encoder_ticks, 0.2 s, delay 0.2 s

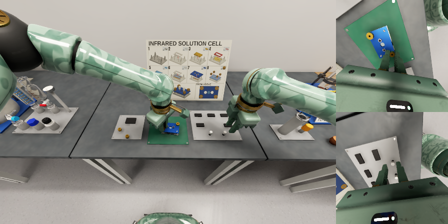R joints 85 56 -74 118 120 -117 9, 460 -251 68, 1 0 -100, -100 0 -1, 24. L joints 121 10 -122 100 124 -69 152, 470 24 45, 1 -1 -100, -79 62 -1, 14. Torso joints 231. Base. Head 1 49. Camera 192 1 461, 66 1 -75, 1 -100 0
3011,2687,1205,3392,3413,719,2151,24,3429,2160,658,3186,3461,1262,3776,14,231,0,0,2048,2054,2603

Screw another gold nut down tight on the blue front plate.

3011,2687,1205,3392,3413,719,2151,24,3356,2194,741,3184,3420,1160,3318,9,231,0,0,2048,2054,2602
